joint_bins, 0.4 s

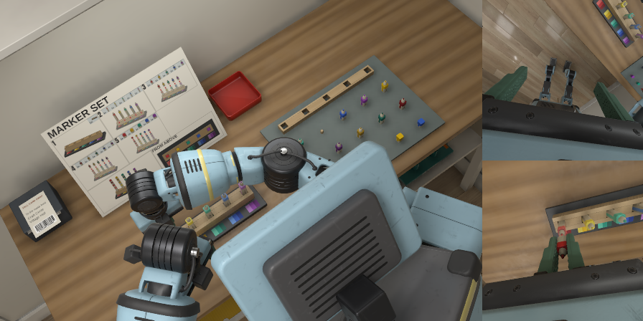R joints 117 9 -82 52 84 -95 72, 648 -93 138, 0 0 -100, -49 -87 0, 15. L joints 153 18 -81 86 -57 110 -103, 423 55 423, 0 0 -100, 0 -100 0, 110. Torso joints 391. Base. Camera 92 228 1481, 30 -36 -88, -89 -43 -13

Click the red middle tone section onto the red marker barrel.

130 128 121 127 133 132 128 1 128 128 128 128 128 128 128 255 127 128 128 128
